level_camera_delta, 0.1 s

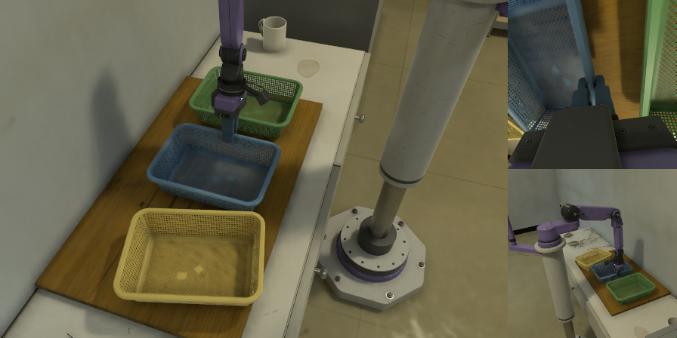R -67 747 780, -7 97 -22, 32 23 92, 13. Camera 833, -1 75 67, 100 1 0

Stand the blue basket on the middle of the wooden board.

R497480501500500500496
